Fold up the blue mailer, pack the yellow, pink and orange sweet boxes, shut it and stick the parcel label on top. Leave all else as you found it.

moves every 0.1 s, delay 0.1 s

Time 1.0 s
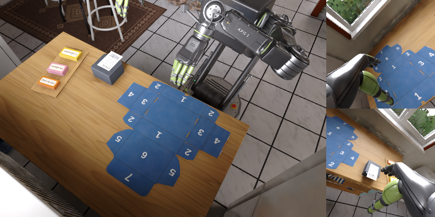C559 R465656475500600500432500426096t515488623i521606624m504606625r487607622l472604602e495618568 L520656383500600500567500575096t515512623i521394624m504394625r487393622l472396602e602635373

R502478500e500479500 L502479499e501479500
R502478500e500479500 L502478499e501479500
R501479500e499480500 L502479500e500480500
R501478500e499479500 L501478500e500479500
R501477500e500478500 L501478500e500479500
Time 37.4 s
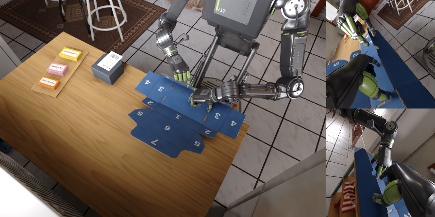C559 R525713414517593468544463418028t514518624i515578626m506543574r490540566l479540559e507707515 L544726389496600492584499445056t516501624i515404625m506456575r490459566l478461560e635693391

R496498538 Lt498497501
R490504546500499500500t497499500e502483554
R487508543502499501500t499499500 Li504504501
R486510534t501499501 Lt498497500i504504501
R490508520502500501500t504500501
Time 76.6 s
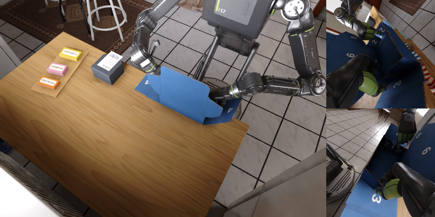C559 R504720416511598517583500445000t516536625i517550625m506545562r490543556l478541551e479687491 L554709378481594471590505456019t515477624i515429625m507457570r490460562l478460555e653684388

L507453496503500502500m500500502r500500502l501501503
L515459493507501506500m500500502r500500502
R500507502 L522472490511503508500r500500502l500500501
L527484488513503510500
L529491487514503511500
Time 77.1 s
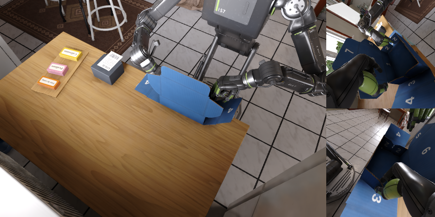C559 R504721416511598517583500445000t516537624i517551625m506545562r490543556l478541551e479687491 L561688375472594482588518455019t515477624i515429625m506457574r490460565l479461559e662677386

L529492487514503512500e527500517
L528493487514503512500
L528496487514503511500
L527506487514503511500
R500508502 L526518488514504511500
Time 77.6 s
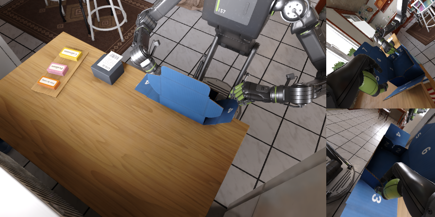C559 R504721416511598517583500445000t516537624i517551625m506545562r490543556l478541551e479688491 L575685369453588505579545459019t515477624i515429625m506457574r490460566l478461559e672677393

L525527488513505512500
L525531488513505512500
L521530490511505510500
L516525492509504507500
L509515495505502504500
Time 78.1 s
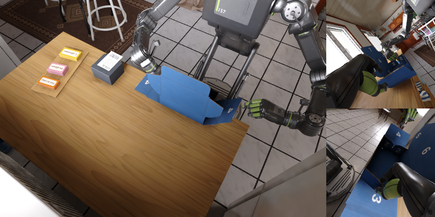C559 R505721416511598516583500445000t516537624i517551625m506545562r490543556l478541551e479688491 L588697364436572529563570467019t515477624i515429625m506457574r490460566l478461559e671686401

L502505498502501501500
hold
hold
hold
hold
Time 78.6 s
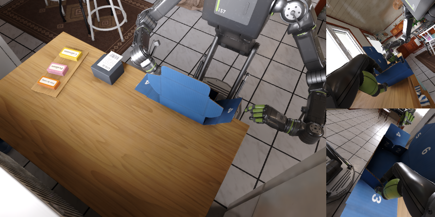C559 R505721416511598516583500445000t516537624i517551625m506545562r490543556l478541551e479688491 L591701362435568534560574469019t515477624i515429625m506457574r490460566l478461559e669688401

L494513505
L486525511
L476522517500499500500
L468511520e492511509
L463503522e491509506
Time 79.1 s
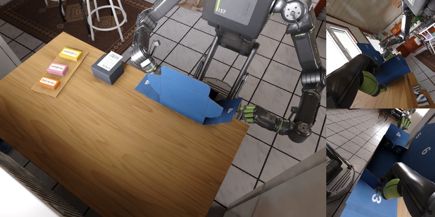C559 R505721416511598516583500445000t516537624i517551625m506545562r490543556l478541551e479688491 L583709368434568533560574470019t515477624i515429625m506457574r490460566l478461559e666692403

L462499522e489509505
L463495521e488509504
L466492520
L470494517499500498500
L474498513497501496500
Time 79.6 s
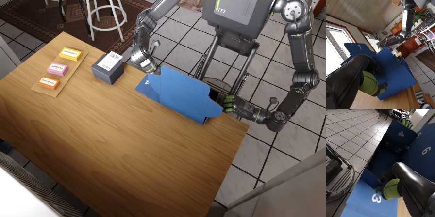C559 R504721416511598516583500445000t516537624i517551625m506545562r490543556l478541551e479687491 L564708379435568533561573469018t515477624i515430625m506457574r490460566l478461559e660696406

L479500510496501494500
L482502509495501491500
L487503507494501487500i498492502
L491504504493500484500i498492502
L494503502492500484500
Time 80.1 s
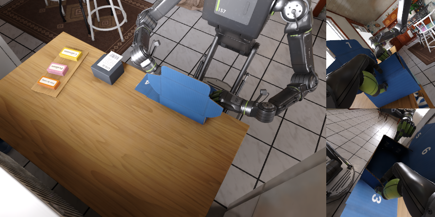C559 R505721416511598516583500445000t516537624i517551625m506545562r490543556l478541551e479687491 L556708383448581528571559462018t515477624i515431625m506457574r490460566l478461559e656695401

L495503502491500484500
L496503502491500483500
L495504502491500483500i500499500
L495505502491500484500
L496506502492499484500
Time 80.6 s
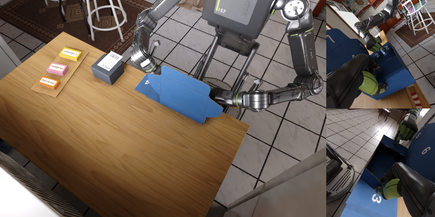C559 R504721416511598516583500445000t516537624i517551625m506545562r490543556l478541551e479687491 L555711384477597512585526455020t515477624i515427626m506457574r490460566l478461559e652687390

L496507502492500483500i500501500
L496507502492500483500
L497506501492500486500
L498505501494500489500i500502500
L500503501497500493500
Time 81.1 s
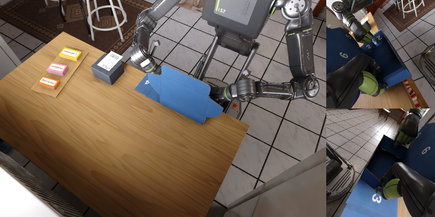C559 R504721416511598516583500445000t517537624i517551625m506545562r490543556l478541551e479687491 L554713384501600499589498454020t515477624i515428626m506457574r490460566l478461559e644684385

L500502500i500502500
Li501503500
hold
L501502500
L501506500499500498500i500503499
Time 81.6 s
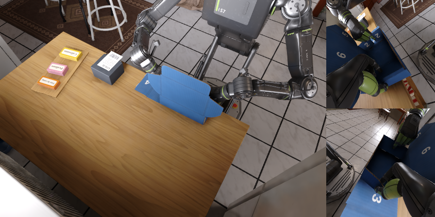C559 R504721416511598516583500445000t517537624i517551625m506545562r490543556l478541550e479687491 L554713384505600497589494454019t515477624i515429626m506457574r490460566l478461559e642684384

L500510500498500496500
L500512501498501495500
L500511500499501496500
L500507500499500497500
hold
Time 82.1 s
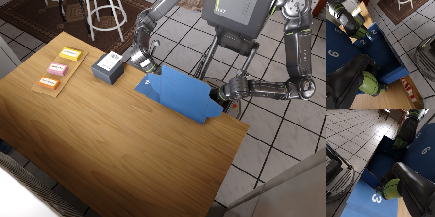C559 R504721416511598516583500445000t517537624i517551625m506545562r490543556l478541550e479687491 L554718384511599494588488454019t515477624i515430625m506457574r490460566l478461559e640684384

L501501500500500500500
Lt501499500i500500501
Lt501494499i501505499
Lt501493499i501507499m500500498r500500499l501500499
L501500499t501493499r500500498l501500498
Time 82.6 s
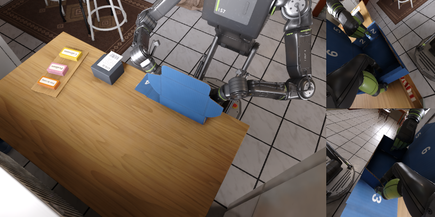C559 R504721416511598516583500445000t517537624i517551625m506545562r490543556l478541550e479687491 L554718384511599494588487455017t515476624i515431625m506457574r490460566l478461559e640684384

Lt500492499i500507499m500500498
L501499499501501500500t500491498i500508498m500499498r500499498l500499498
L501499499t500490498i501510498m500499498r500499498
L501499499t501489498i502511498m500500498
L501499500t501489497i502510497r500500498l500500499
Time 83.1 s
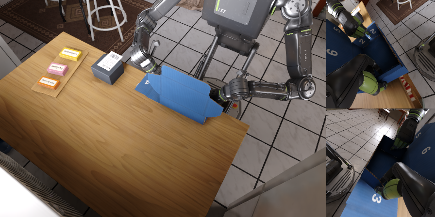C559 R504721416511598516583500445000t517537624i517551625m506545562r490543556l478541550e479687491 L555718383511599494588487454011t515472624i516435625m506456570r490459563l479460557e640684384

L501499500500500501500t501487497i501510497m500500499
Lt501486496i501510497m500500499l500500499
L501499500t501485496m500500499
L501499499500501500500t502483495i501509498m500500499r500499499l501500499
Lt502482494i501509497
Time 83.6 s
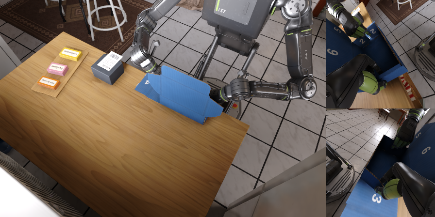C559 R504721416511598516583500445000t517537624i517551625m506545562r490543556l478541550e479687491 L556718383511599494588488453005t515469624i517442623m506456569r490459561l478460555e641684384

L500499499t502481494i501510497m500501498
L501498499500500501500t502479493i501511496r500500499l500500499
Lt503478492i502511496
L500499500t502477491i502511496m500501499
Lt503476491i502511496r500499499l500499499
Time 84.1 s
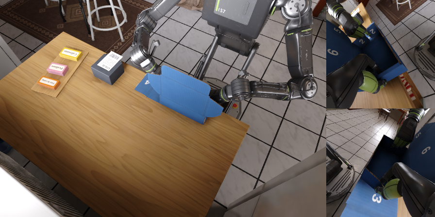C559 R504721416511598516583500445000t517537624i517551625m506545562r490543556l478541550e479687491 L556718383511599494587488453000t516466624i517447622m506455567r490459560l479460554e641684384

Lt503475489i502512495
Lt503474489i502513494m500501499
Lt503473488m500501499r500500499
L500499501t503472488i503515493m500501499
Lt503471487i503516493m500501499l500500499
Lt504471486i503517492m500501499
Lt504471486i502519491r500499499
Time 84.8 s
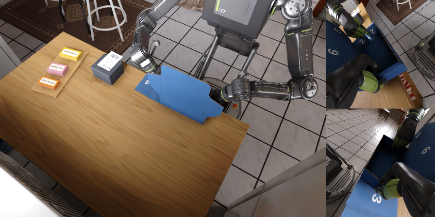C559 R504721416511598516583500445000t517537624i517551625m506545562r490543556l478541550e479687491 L556717383510599494587488453000t516464623i518446623m506455565r490458558l478459553e642684384

Lt503470485i502520489m500500499
hold
L500500500502500503500t504468484i504522489m500500499r499500499l500500499
L501499499505500508500t505467483i504522488
L503499498507500511500t505467482i504523487m500500499
L504498498507500513500
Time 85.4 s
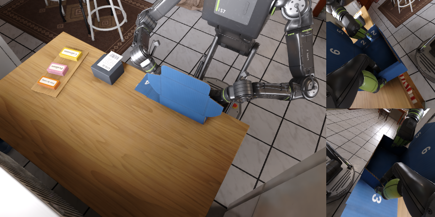C559 R504721416511598516583500445000t517537624i517551625m506545562r490543556l478541550e479687491 L556717383502600499588497452000t516464623i517446623m506455564r490458557l478459552e646685386

L503499498505500510500
R500507502 Li505525487r500499499l501499499
L501499499501500501500
hold
hold
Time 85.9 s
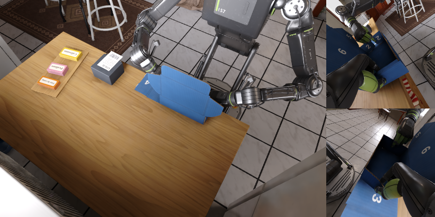C559 R504721416511598516583500445000t517537624i517551625m506545562r490543556l478541550e479687491 L557717383491600504587510452000t516463623i516445624m506454563r490457556l478458551e650686388

R500502500
R501498499 L500500500
R502497501
R504498504501501500500 L501499502501501501500
R505499507501502500500 L502498503500502501500
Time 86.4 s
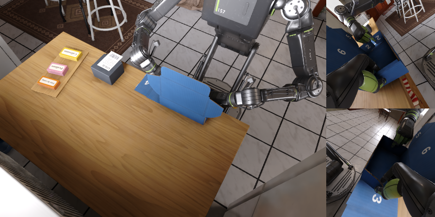C559 R505720416511598518583501444000t516537625i517551626m506545562r490543556l478542551e479687491 L557717382491600505587510452000t516463623i516445624m506454563r490457556l478458551e650686388

R505499507500502500500 L502499503500502500500
R504499506500502500500 L502499503500502500500
R503500505
R501500503500501500500
hold
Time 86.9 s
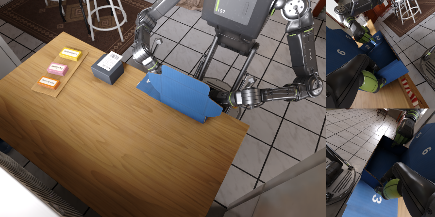C559 R506720418512598518582501442000t516537625i517551626m506545562r490543556l478542551e479688493 L558717383492600505585510449000t516463623i516445624m506454563r490457556l478458551e650686388

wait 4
L501498501
hold
hold
L501499501
hold
R501499501t499507498i501494498
R501498501t500502499i500498499
